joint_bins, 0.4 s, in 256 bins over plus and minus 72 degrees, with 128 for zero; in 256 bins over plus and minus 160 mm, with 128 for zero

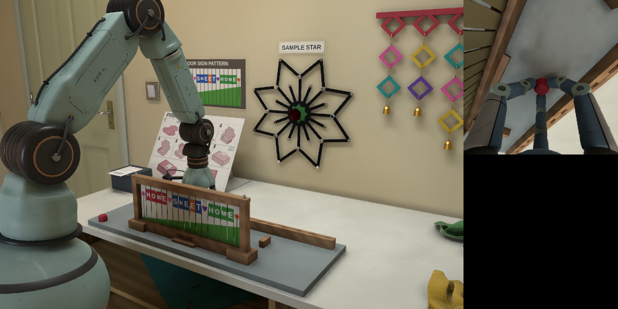R joints -1 29 118 0 25 -10, 412 10 57, 0 0 -100, 98 20 0, 23, tips 0 -18 147, 17 10 147, -18 11 147. Torso joints 283. Base. Camera -364 -849 522, 71 66 -24, 68 -73 -2

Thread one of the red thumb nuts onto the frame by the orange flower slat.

128 113 127 128 144 119 15 128 128 128 128 128 128 128 128 128 128 128 128 128
